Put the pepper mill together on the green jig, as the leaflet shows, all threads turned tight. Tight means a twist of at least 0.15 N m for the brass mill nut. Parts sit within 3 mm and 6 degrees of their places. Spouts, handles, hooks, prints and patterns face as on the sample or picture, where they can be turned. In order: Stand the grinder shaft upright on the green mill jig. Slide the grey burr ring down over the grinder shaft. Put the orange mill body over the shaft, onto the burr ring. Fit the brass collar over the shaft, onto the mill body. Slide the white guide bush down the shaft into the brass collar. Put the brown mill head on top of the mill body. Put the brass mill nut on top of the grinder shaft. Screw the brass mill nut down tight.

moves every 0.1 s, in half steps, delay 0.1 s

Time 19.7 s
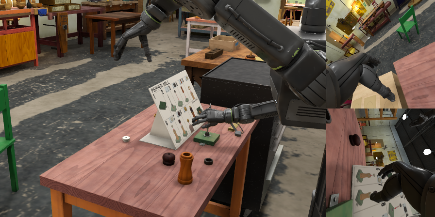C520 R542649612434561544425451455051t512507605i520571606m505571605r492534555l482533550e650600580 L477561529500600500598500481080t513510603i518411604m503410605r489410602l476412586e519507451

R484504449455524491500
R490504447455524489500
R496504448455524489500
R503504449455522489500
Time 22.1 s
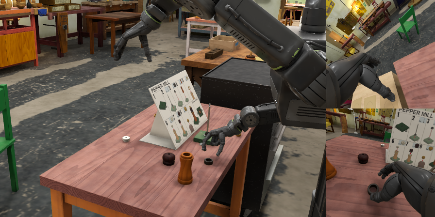C520 R552661575467587462424500565051t512507605i520571606m505571605r492534555l482533550e655601568 L477560529500600500598500481080t513510603i518411604m503410605r489410602l476412586e519507451

hold
hold
R500500500
hold
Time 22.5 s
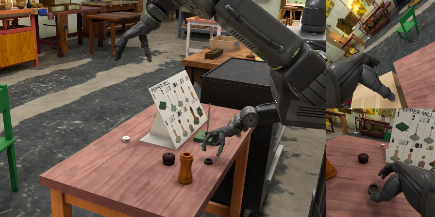C520 R552661575467587462424500565051t512507605i520571606m505571605r492534555l482533550e655601568 L477560529500600500598500481080t513510603i518411604m503410605r489410602l476412586e519507451

hold
hold
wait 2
Rt500498500i499503500m500495498
Rt500492500i497510500m499482490
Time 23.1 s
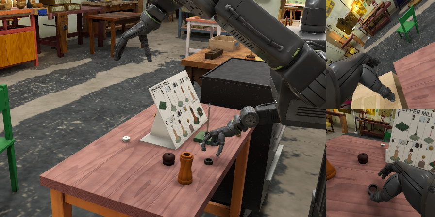C520 R552661575467587462424500565051t512507605i520571606m505571605r492534555l482533550e655601568 L477560529500600500598500481080t513510603i518411604m503410605r489410602l476412586e519507451

Rt501486499i495515499m499471475
Rt500485498i494514498m500473464
Ri496509498
Rt500494499m501495483
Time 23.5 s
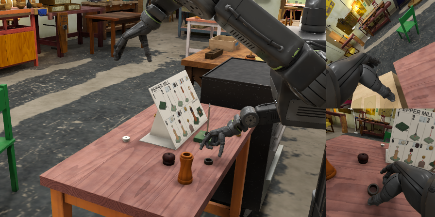C520 R552661575467587462424500565056t513495604i515585605m504542581r492534555l482533550e655601568 L477560529500600500598500481080t513510603i518411604m503410605r489410602l476412586e519507451

Rm501499493
Rm500499496
hold
R502500498t500503501i499491502m500500499
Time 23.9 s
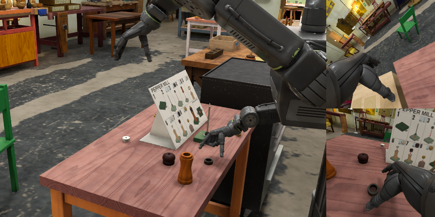C520 R552661575467587462424500565061t512489603i513589604m505537563r492534555l482533550e655601568 L477560529500600500598500481080t513510603i518411604m503410605r489410602l476412586e519507451

R500508496t500505502i499490502
R497520492i500491501
R495536488t500504501i500495500
R493544487t500506500i500496500
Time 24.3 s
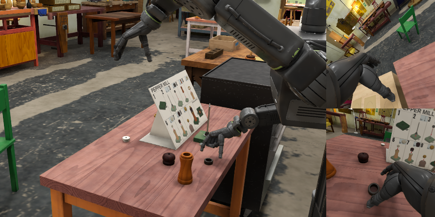C520 R551663575467587462424500565052t513493604i513579605m505537563r492534555l482533550e655602567 L477560529500600500598500481080t513510603i518411604m503410605r489410602l476412586e519507451

R493540489i500495500
R495532490t500504500i500495500
Rt500504500i500496500
Rt500505500i500495500
